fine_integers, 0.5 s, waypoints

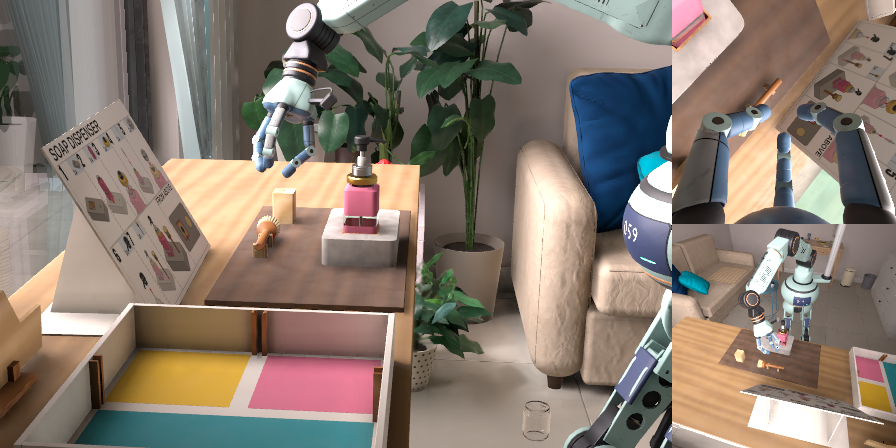R 634 -236 162, 34 37 -86, 93 -2 36, 36, tips 0 -26 147, 22 13 147, -22 13 146. Base. Camera 874 1455 537, -19 -94 -27, -98 20 1
63424,-23642,16227,-20746,-21995,-8257,3584,0,-2608,14668,2234,1287,14673,-2246,1289,14645,0,0,0

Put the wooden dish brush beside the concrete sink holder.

64325,-23974,6736,-21831,-18813,-10442,3604,0,-2588,14599,2206,1279,14629,-2284,1307,14644,-9,9,0
